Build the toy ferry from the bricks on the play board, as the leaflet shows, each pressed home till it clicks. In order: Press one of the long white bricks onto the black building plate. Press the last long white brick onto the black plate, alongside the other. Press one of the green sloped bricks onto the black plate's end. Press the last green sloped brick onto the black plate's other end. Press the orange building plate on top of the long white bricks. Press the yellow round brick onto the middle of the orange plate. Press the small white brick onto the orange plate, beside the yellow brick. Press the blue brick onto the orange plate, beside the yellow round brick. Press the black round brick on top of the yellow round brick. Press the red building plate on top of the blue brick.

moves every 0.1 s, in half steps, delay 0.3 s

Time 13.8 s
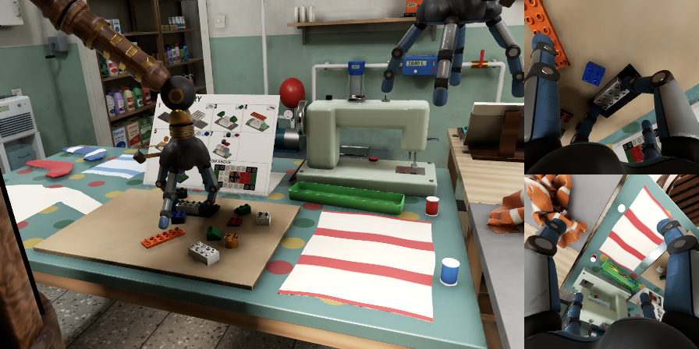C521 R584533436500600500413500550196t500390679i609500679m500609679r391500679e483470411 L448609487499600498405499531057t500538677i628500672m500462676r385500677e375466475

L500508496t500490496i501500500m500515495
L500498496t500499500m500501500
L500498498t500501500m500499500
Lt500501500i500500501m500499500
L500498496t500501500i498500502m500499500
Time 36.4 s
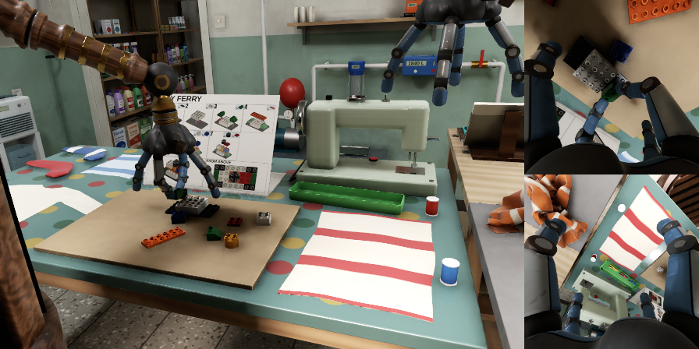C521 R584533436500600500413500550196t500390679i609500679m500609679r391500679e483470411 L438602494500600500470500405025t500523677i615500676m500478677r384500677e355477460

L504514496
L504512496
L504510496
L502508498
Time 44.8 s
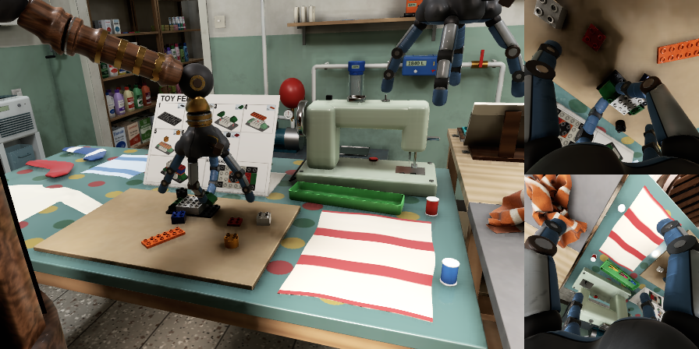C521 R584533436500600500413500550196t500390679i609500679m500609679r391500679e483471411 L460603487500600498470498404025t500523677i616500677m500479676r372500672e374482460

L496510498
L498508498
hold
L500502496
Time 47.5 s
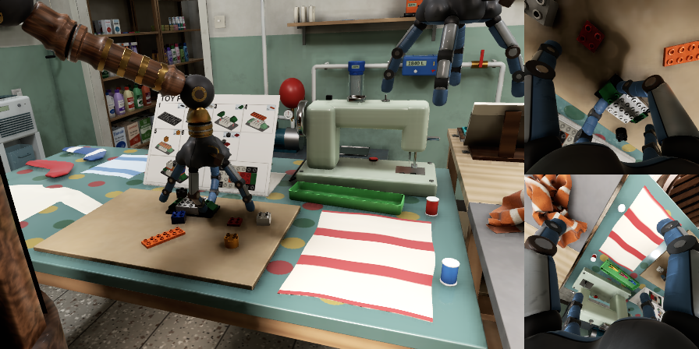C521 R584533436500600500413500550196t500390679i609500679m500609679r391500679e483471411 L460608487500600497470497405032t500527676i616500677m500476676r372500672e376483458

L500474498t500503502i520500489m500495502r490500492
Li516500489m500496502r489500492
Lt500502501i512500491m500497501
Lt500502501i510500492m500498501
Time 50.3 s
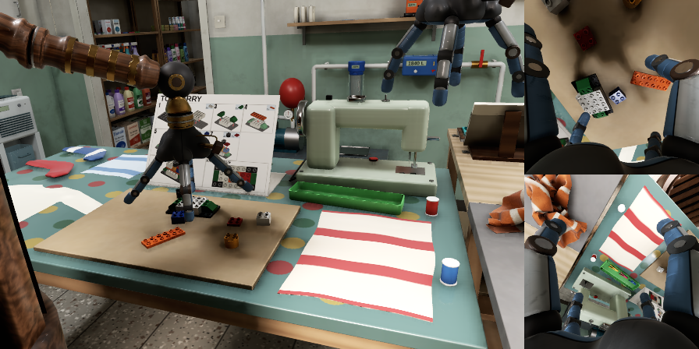C521 R584533436500600500413500550196t500390679i609500679m500609679r391500679e483470411 L451600472501600498517498401149t500587679i643500660m500419679r357500660e358489445

L484508470500474502500t500492500m500512500
L488512476502478500500t500492500m500512500
L488514478502482500500t500491500m500512500
L488514478500484502500t500489500m500513500
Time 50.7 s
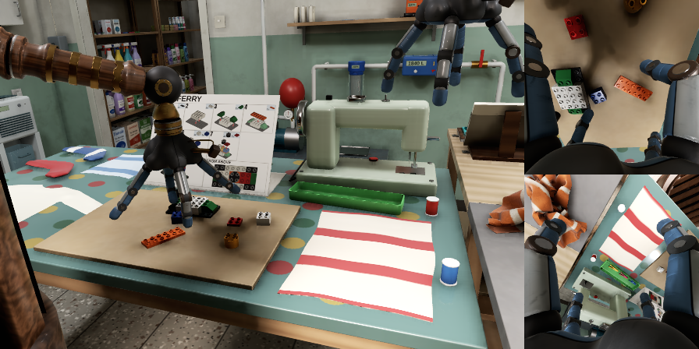C521 R584533436500600500413500550196t500390679i609500679m500609679r391500679e483470411 L446601464501600498542498409126t500577679i643500660m500432679r357500660e353493435

L492512484500486502500t500488500m500513498
L494510488500490500500t500488500m500513493
L496508490500494500500t500487500m500512489
L496506492500496500500t500487499m500511486
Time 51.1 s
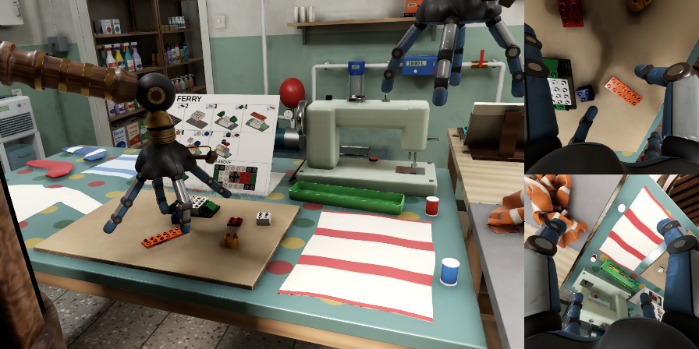C521 R584533436500600500413500550196t500390679i609500679m500609679r391500679e483470411 L443605459500600499557499418096t500564679i643500660m500448679r357500660e351495428

L496504492500496500500t500487494m500510490
L498504494500496500500t500487489m500504495
L500504494t500489487m500504498
L498502496502498500500t500490490m500501499
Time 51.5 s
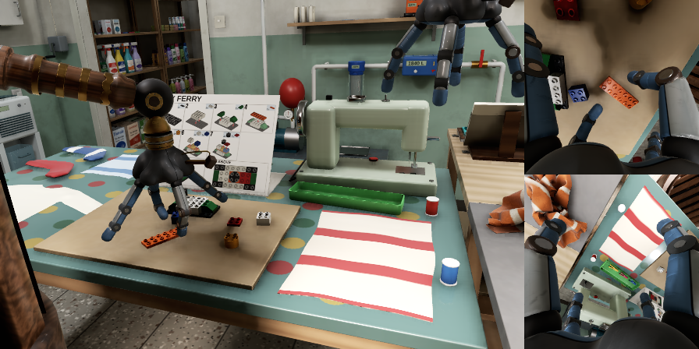C521 R584533436500600500413500550196t500390679i609500679m500609679r391500679e483470411 L442607458500600499560499420068t500550679i643500660m500463668r357500660e351496427

Lt500494499i502500498m500508496r499500499
Lt500504504i503500497m500501500r497500497
L500500496t500502500
L500500496500498502500t500499496
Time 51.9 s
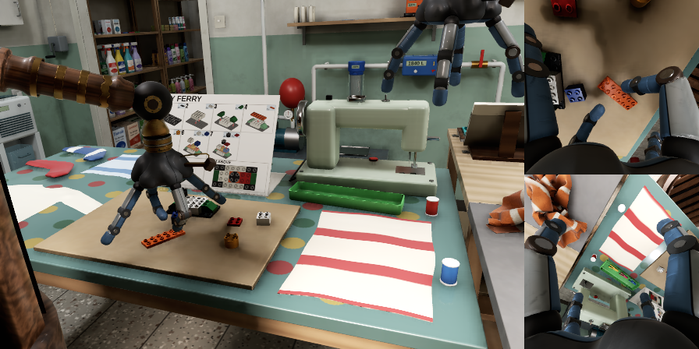C521 R584533436500600500413500550196t500390679i609500679m500609679r391500679e483470411 L442608457500600500562499422047t500534665i643500660m500468663r357500660e351496426

Lt500495495m500499500r497500497
Lt500495496i501500499m500507496r499500499
L500500498t500500499i503500497m500499500r497500497
Lm500502500
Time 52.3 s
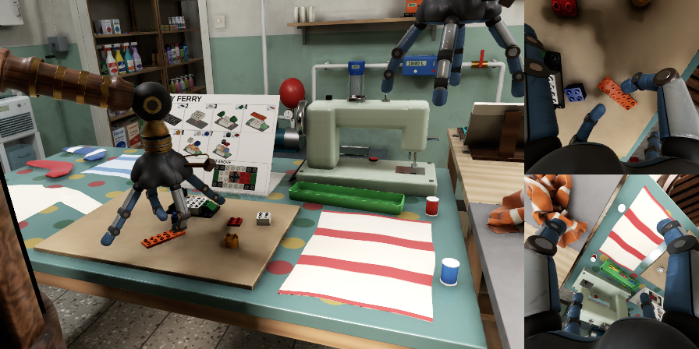C521 R584533436500600500413500550196t500390679i609500679m500609679r391500679e483470411 L442608457500600500563500422045t500534666i643500661m500470663r357500661e351496426

Lt500498498i501500499m500504498r499500499
Lt500495497i496500503m500508496r504500503
Lt500500501i505500496m500497502r495500496
Lt500502502i505500496r492500493
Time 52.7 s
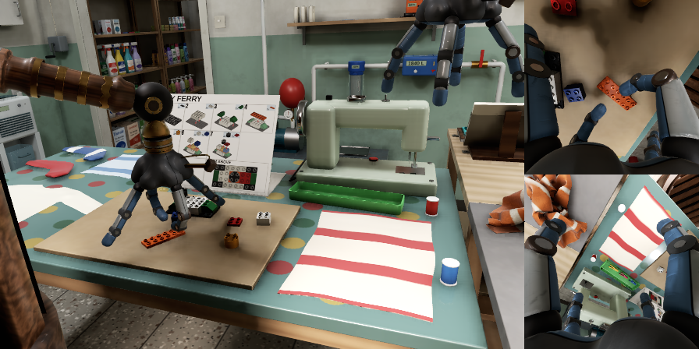C521 R584533436500600500413500550196t500390679i609500679m500609679r391500679e483470411 L442608457500600500563500423041t500532663i642500661m500472662r358500661e351496425

Li506500495
Li505500496r495500496
Li503500497
Lm500499500
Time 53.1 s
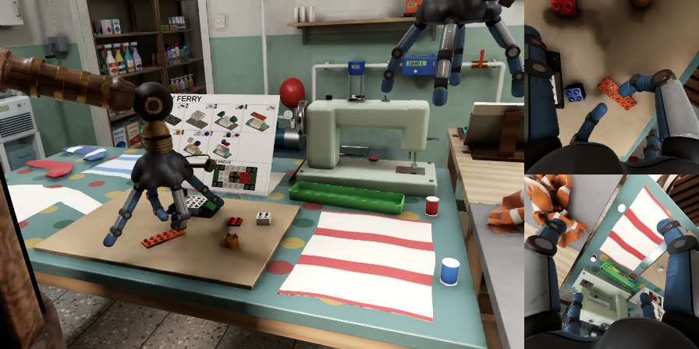C521 R584533436500600500413500550196t500390679i609500679m500609679r391500679e483470411 L442608457500600500563500423038t500530662i641500662m500473662r359500662e351496425

Li502500498
Li504500496
hold
Li504500496
L498500496i504500496
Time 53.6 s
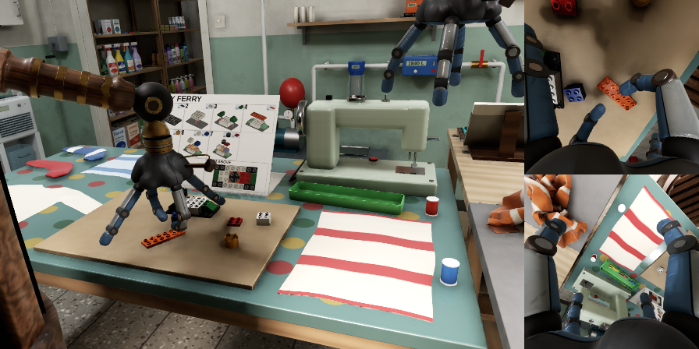C521 R584533436500600500413500550196t500390679i609500679m500609679r391500679e483470411 L442608457500600500563500423042t500531663i643500660m500469663r354500658e351496425

L498510496
L498518498i503500497
L500522498
L500522498
L500520496
L500516496t500497500m500503500
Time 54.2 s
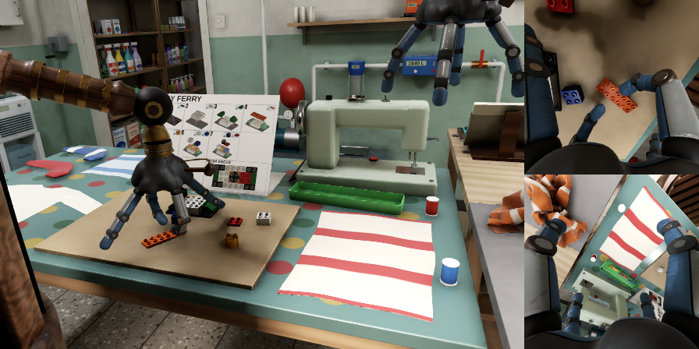C521 R584533436500600500413500550196t500390679i609500679m500609679r391500679e483470411 L441611457500600500563500423042t500531663i643500660m500469663r354500658e352497425

L500508498t500495500m500505500
Lt500495500m500505500
L500500498t500495500m500505500
Lt500495500m500505500
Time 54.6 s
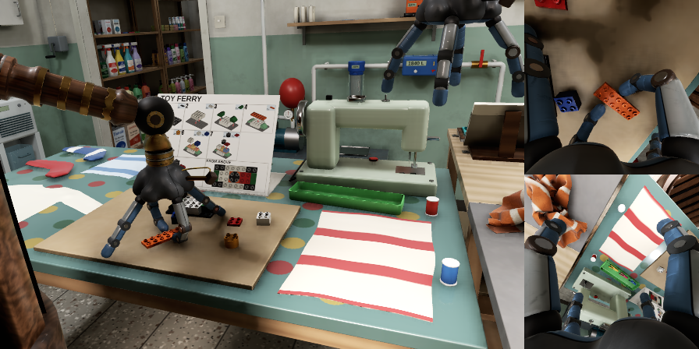C521 R584533436500600500413500550196t500390679i609500679m500609679r391500679e483470411 L442615457500600500563500423038t500529663i642500661m500471663r354500658e355498424

Lt500495500m500505500
Lt500495500m500505500
Lt500499499i503500497m500502498
Lt500498497i501500499m500505496r504500503
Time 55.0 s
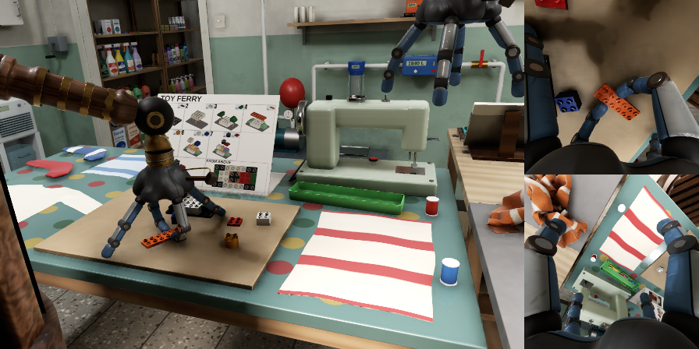C521 R584533436500600500413500550196t500390679i609500679m500609679r391500679e483470411 L442615457500600500563500423028t500523663i642500661m500476663r354500658e355498424

Li498500501r506500505
L500498498t500497498i497500502m500506497r508500506
L500492498i498500502r508500506
L500488498i499500501r508500506
L500476500r507500505
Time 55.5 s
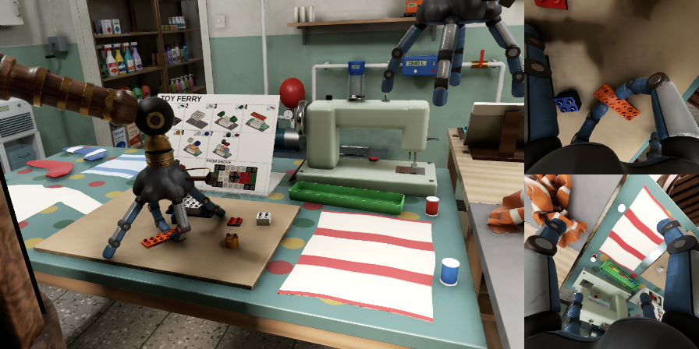C521 R584533436500600500413500550196t500390679i609500679m500609679r391500679e483470411 L442615457500600500563500423026t500522662i640500663m500477662r357500660e355498424

L500466502500504500500t500496498i499500500m500506497r508500505
L504470512500514500500t500495497i497500502r508500505
L510478524500522500500i496500503m500507496r508500505
L516482538500534500500t500495497i492500505m500508495r508500505
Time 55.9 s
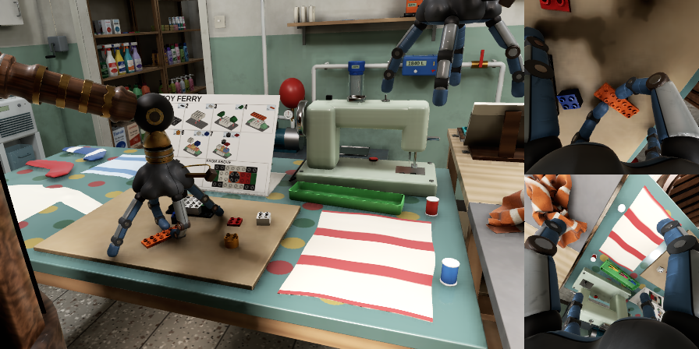C521 R584533436500600500413500550196t500390679i609500679m500609679r391500679e483470411 L442613457500600500563500423025t500522662i636500666m500478662r366500667e353497425

L520482550500546500500r509500504e524480564
L524484558500554500500i496500503
L524486564500558500500i495500503r505500502
L526490564500560500500
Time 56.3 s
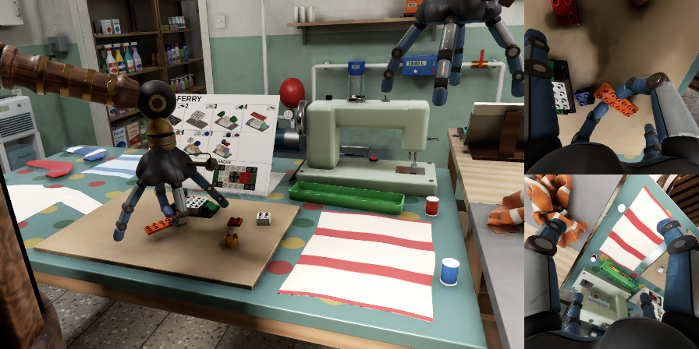C521 R584533436500600500413500550196t500390679i609500679m500609679r391500679e483470411 L444607462500600500549500413025t500522663i632500669m500478663r376500673e354495431

L526494562500558498500i501500499r502500501
L522500554500548498500e540468560
L516502542500538498500
L510502528502528500500
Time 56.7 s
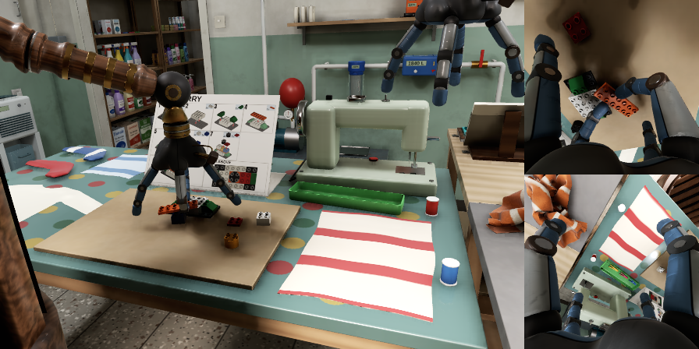C521 R584533436500600500413500550196t500390679i609500679m500609679r391500679e483470411 L449605476499600500507500400025t500522663i622500675m500478663r383500676e361488447

L506500518502518500500
L504500508500510498500
L502500504500506498500
L500500502
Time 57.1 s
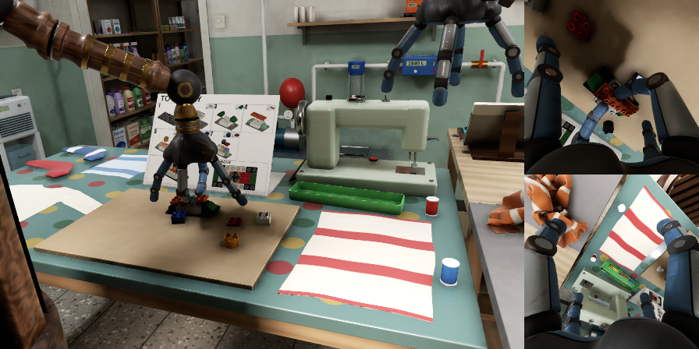C521 R584533436500600500413500550196t500390679i609500679m500609679r391500679e483471411 L453606487499600500476500403025t500522663i624500674m500478663r384500676e368483457

L500498500
hold
hold
hold
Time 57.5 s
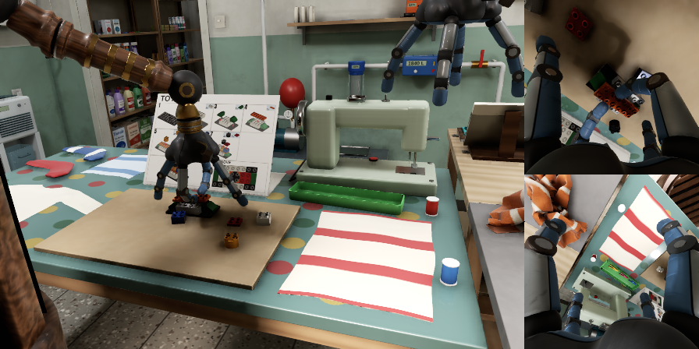C521 R584533436500600500413500550196t500390679i609500679m500609679r391500679e483471411 L454606488500600500470500404025t500522663i625500674m500478663r384500676e369482458

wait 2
L502500494504502508500
L504502492506502516500
L504506496
L498506502502500504500
L496504500
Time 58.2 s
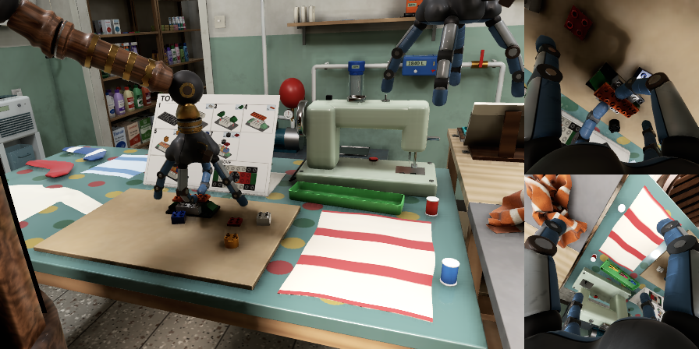C521 R584533436500600500413500550196t500390679i609500679m500609679r391500679e483471411 L454606488498600501470500405025t500522663i625500674m500478663r384500676e370482458

L496502496
L498502496
L502502496
hold
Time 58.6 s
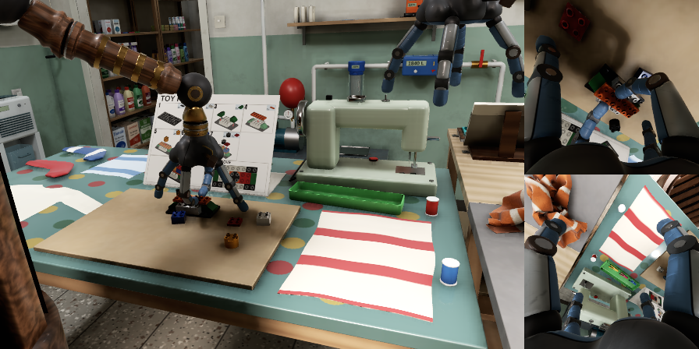C521 R584533436500600500413500550196t500390679i609500679m500609679r391500679e483471411 L454607488493600503470500405025t500522663i625500674m500478663r384500677e374482459

L502502498
L500504498
hold
L498504496
hold
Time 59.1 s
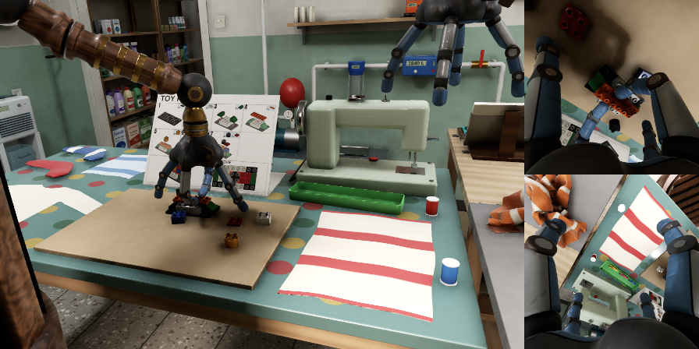C521 R584533436500600500413500550196t500390679i609500679m500609679r391500679e483471411 L454607488493600503470500405025t500522663i625500674m500478662r384500677e374482459

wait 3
L500502498t500497498i502500499m500504498
L500498498t500501500i501500500m500501500
Lm500499500
Lt500502500m500498500
Lt500503500i499500501m500497500
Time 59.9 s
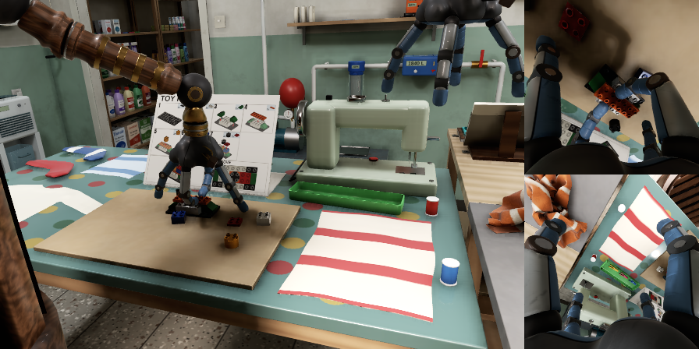C521 R584533436500600500413500550196t500390679i609500679m500609679r391500679e483471411 L454607488493600503470500405025t500522663i625500674m500478662r384500677e374483458

L496496498t500504500i500500501m500496500r498500499
L480486502t500507500i511500493m500492500r486500493e486490510
L466480508i510500493r479500489
L474484506i518500487r483500490
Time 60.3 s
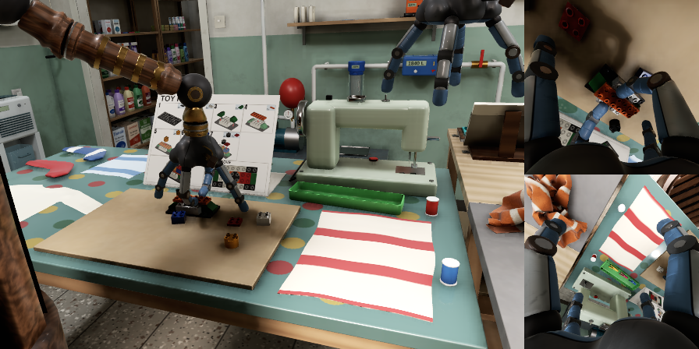C521 R584533436500600500413500550196t500390679i609500679m500609679r391500679e483471411 L454608488493600503470500405030t500525662i625500674m500476662r384500676e374483458

Li512500491r485500489
L500498498r490500492
Lt500497500i510500492m500502500r490500492
Lt500491500m500508500
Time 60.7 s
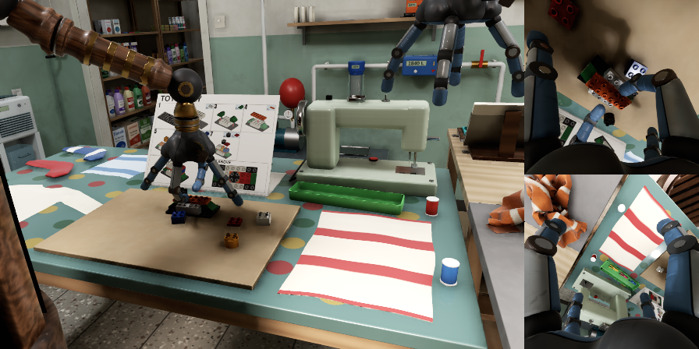C521 R584533436500600500413500550196t500390679i609500679m500609679r391500679e483470411 L449605489493600503470501405043t500531662i634500667m500469662r365500667e368481460

Lt500488500m500511500r498500498
Lt500489500m500511500
Lt500500499m500502499
Lt500495497i496500503m500509495r504500503
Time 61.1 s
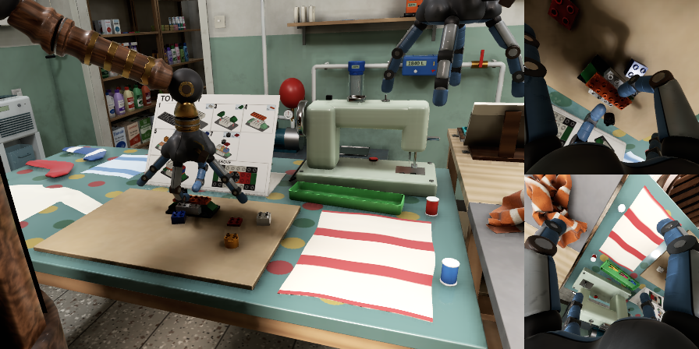C521 R584533436500600500413500550196t500390679i609500679m500609679r391500679e483470411 L449605490493600503470500405034t500526663i644500659m500472663r354500658e369481460

Lt500497500i500500499m500504500r499500500
Lt500497501i501500499m500503501r499500499
Lt500501502
Lt500496497i498500502m500506496r503500502
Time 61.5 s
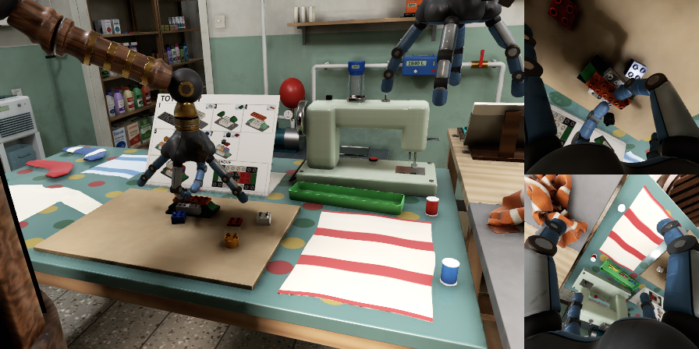C521 R584533436500600500413500550196t500390679i609500679m500609679r391500679e483470411 L449605490493600503470500405017t500518661i644500659m500482660r356500659e369481460

Lt500499501i500500501m500501501r499500500
Lt500498499i499500501m500503499r500500501
L500500498t500496498i494500505m500506497r504500504
L500508498t500501501i501500499m500499501r499500500
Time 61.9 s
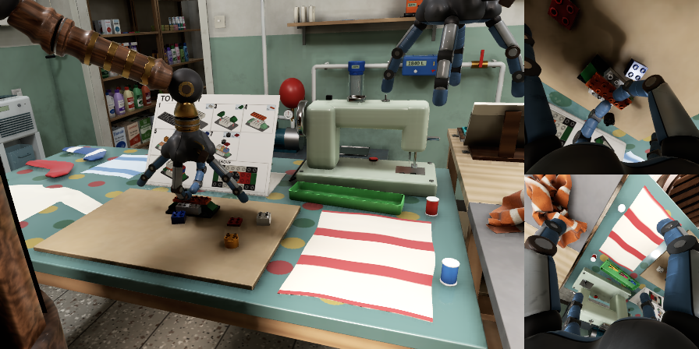C521 R584533436500600500413500550196t500390679i609500679m500609679r391500679e483470411 L449605490493600503470500405009t500515661i644500659m500486660r356500659e369481460

L500514496
L500518496
L500520496m500497503
L500526494t500503504m500496504
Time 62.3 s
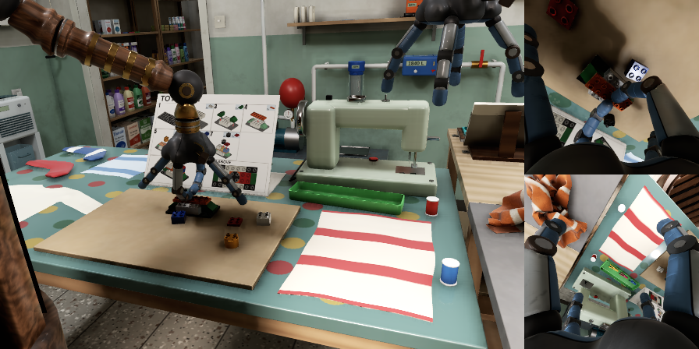C521 R584533436500600500413500550196t500390679i609500679m500609679r391500679e483470411 L449606490493600503470500405007t500513660i644500659m500487660r356500660e370481459

L500534494t500503503i500500501m500498503r501500501
L500538492t500501502i495500504m500501501r505500504
L500542492t500498501i493500506m500505499r508500506
L500540492t500495501i491500508m500509498r508500506
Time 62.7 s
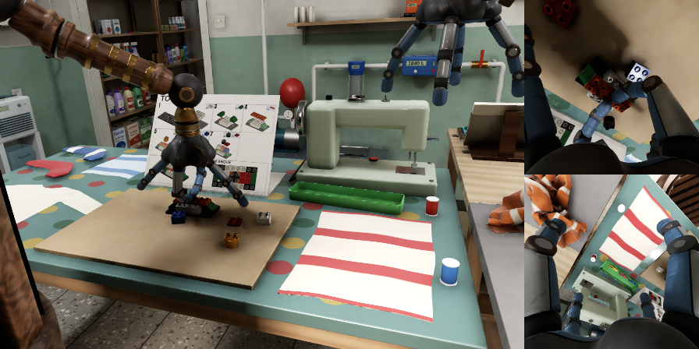C521 R584533436500600500413500550196t500390679i609500679m500609679r391500679e483470411 L449608490493600503470501405008t500514658i646500657m500487658r354500657e371482458

L500538494t500493500i494500504m500512496r508500506
Li495500503r508500506
Li495500503m500506500r508500505
Lt500496504i492500505r508500505
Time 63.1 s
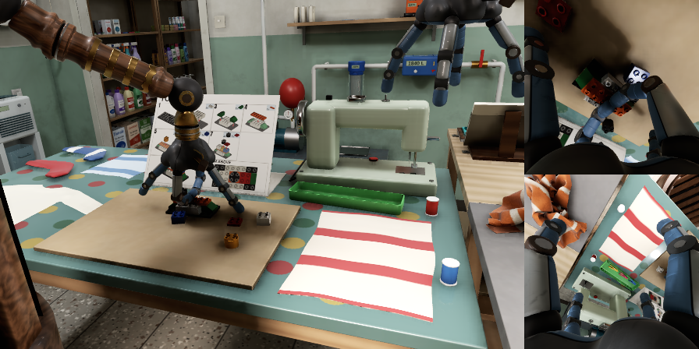C521 R584533435500600500413500550196t500390679i609500679m500609679r391500679e483470411 L448610489493600503470501405000t500510652i635500667m500494651r363500664e372483458

Li492500505r508500505
Li492500505r508500504
Li493500504r508500504
L502528500r507500504
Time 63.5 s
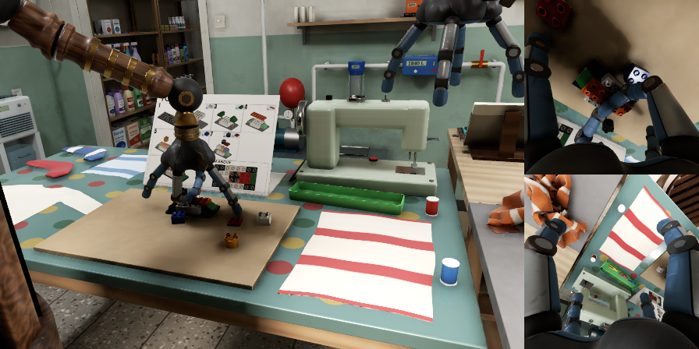C521 R584533436500600500413500550196t500390679i609500679m500609679r391500679e483470411 L448610489493600503470501405000t500510651i629500671m500494651r371500670e371483458

L500508498
L500486496t500496502r503500502e492492508
L504476492498500500500t500502503i506500497m500499502r494500497
L508472482498502498500t500513505i515500491m500486505r481500489
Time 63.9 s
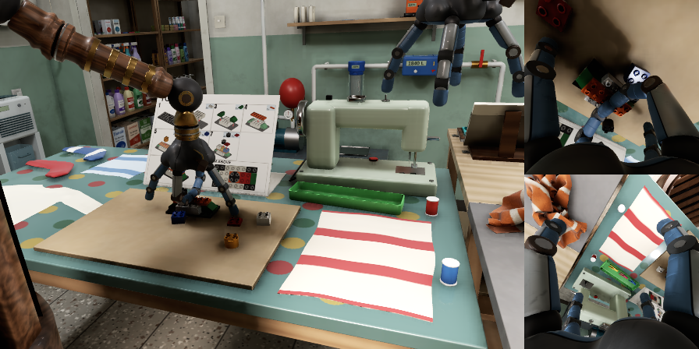C521 R584533436500600500413500550196t500390679i609500679m500609679r391500679e483470411 L448609489493600503470501405000t500510653i621500675m500494652r380500675e371483458

L518474464t500516505i520500486m500477507r479500487
L528482448500504498500t500518506i515500489m500478507r484500489
L542494430498506498500t500511503i511500491r488500490e522510490
L550502420498506498500i508500494e532514488
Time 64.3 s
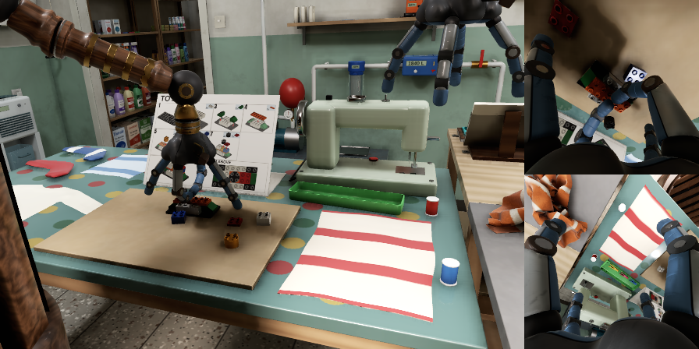C521 R584533437500600500413500550196t500390679i609500679m500609679r391500679e483471411 L450605487494600502469500405009t500516659i630500670m500488657r370500670e368482459

L556506414500506498500e540520482
L558510412500506498500m500499500e542522476
L556510412500508498500e544522474
L552510414498508498500e544520474
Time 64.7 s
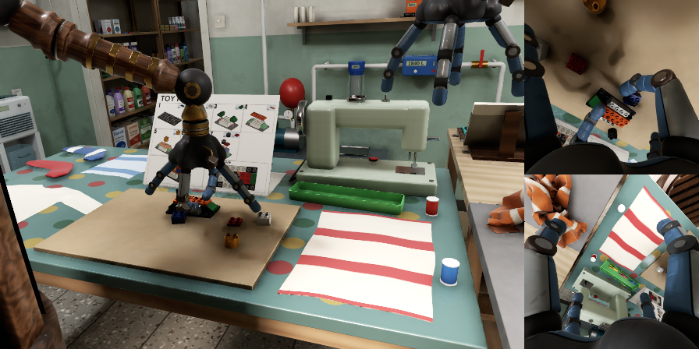C521 R584533436500600500413500550196t500390679i609500679m500609679r391500679e483471411 L459604471496600501465500406041t500530663i645500658m500470663r355500658e371484456

L546508426498506496500i502500498e540516476
L536508440500504496500e532512480
L524506458500504496500
L516506472
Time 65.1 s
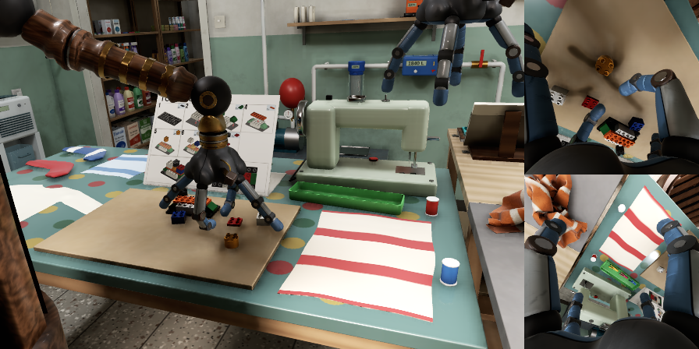C521 R584533436500600500413500550196t500390679i609500679m500609679r391500679e483471411 L472606452497600501460499408042t500531663i644500659m500470663r354500657e379489451

L510504484
L504502490498500498500
hold
hold
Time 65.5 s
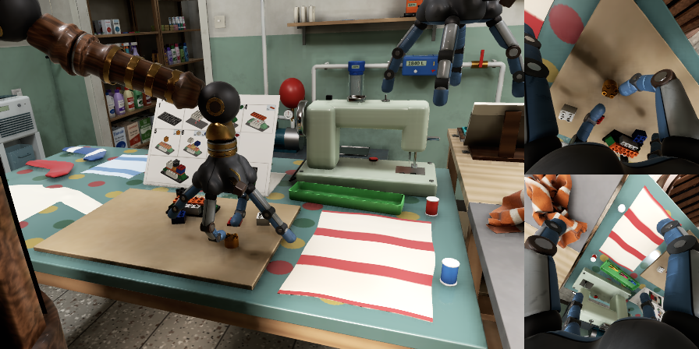C521 R584533436500600500413500550196t500390679i609500679m500609679r391500679e483470411 L477608444499600501458500409042t500531663i644500659m500470663r354500657e384491447

hold
hold
hold
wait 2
L498500500
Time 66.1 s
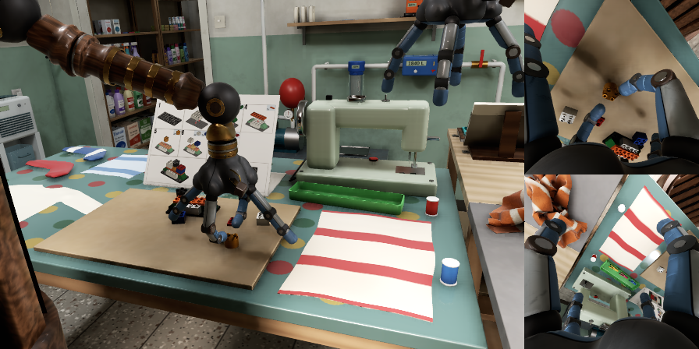C521 R584533436500600500413500550196t500390679i609500679m500609679r391500679e483470411 L477608444499600500458500409042t500531663i644500659m500470663r354500657e384491446

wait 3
L500510498
L500522498t500497500i502500498m500503500
L500524498t500494500m500505500
L498520498m500505500
L498510498t500499499m500502499
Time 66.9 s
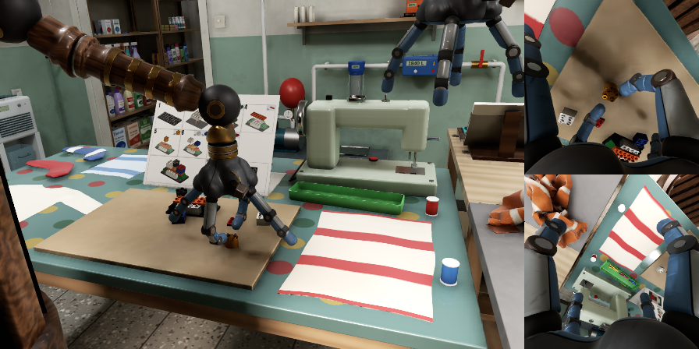C521 R584533436500600500413500550196t500390679i609500679m500609679r391500679e483470411 L477610444499600500458499409042t500531663i644500659m500470663r354500657e385491446

Lt500496497i500500499m500507496r503500503
Lt500499499i503500497m500502499r500500501
Lt500496499i501500499m500505498r503500503
L500494498t500495498i499500501m500507497r508500506
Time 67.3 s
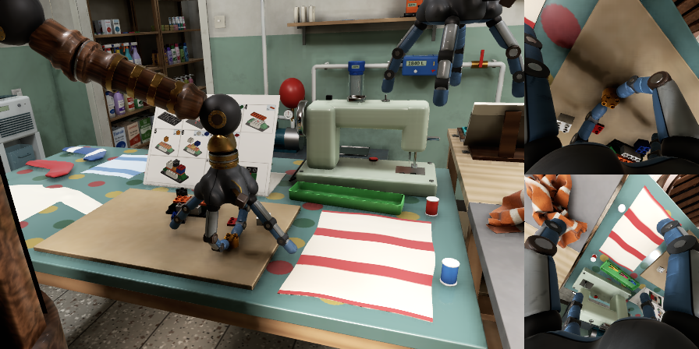C521 R584533436500600500413500550196t500390679i609500679m500609679r391500679e483470411 L477614444499600500458499409031t500525662i643500661m500475662r355500658e386492444

L500486500t500493496i495500504m500510494
L494478506t500490493i494500505m500515489r508500506
L488472516500502500500i493500505m500515489r508500506
L476468534500504500500t500490494i494500504m500516490r508500505e476482532
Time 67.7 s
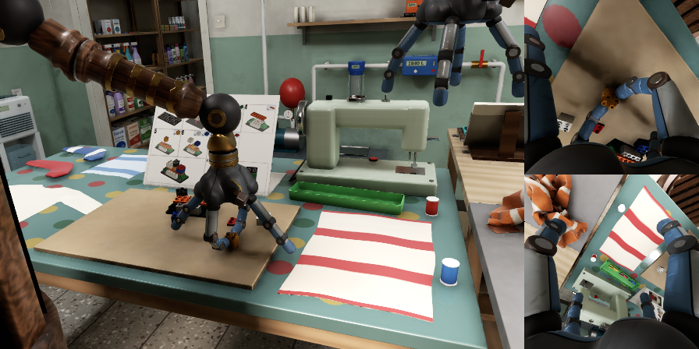C521 R584533436500600500413500550196t500390679i609500679m500609679r391500679e483470411 L477613443500600500458500409027t500523662i640500663m500477661r360500662e386492444

L466468552500504500500i494500504r508500505e468476538
L456470568500506500500i494500504r508500505e462472540
L450474578500506500500i493500504r508500505e460470540
L446480582500506500500t500491494m500515490r509500505e462470538
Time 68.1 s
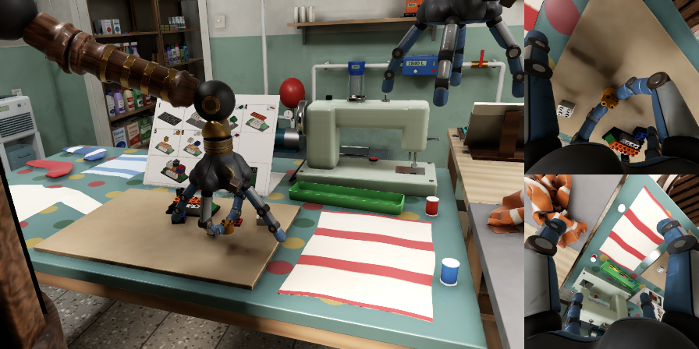C521 R584533436500600500413500550196t500390679i609500679m500609679r391500679e483471411 L473606451500600500456500410026t500522661i631500669m500477661r371500669e379489450

L446486584498508500500r509500504
L446494584500508502500t500492495i496500502m500514491
L448502582500506502500i496500502r504500502
L456506568500506500500i496500502e490480522
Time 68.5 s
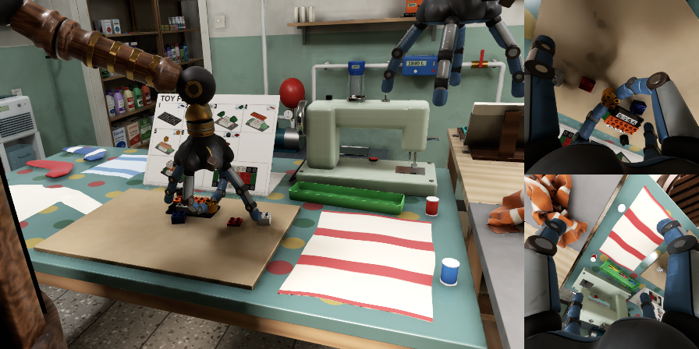C521 R584533436500600500413500550196t500390679i609500679m500609679r391500679e483471411 L463602467500600500452500412026t500522661i624500673m500477661r379500675e372484457

L466508556500506500500i496500502
L474506538
L484502524
L490500512i498500501m499513491
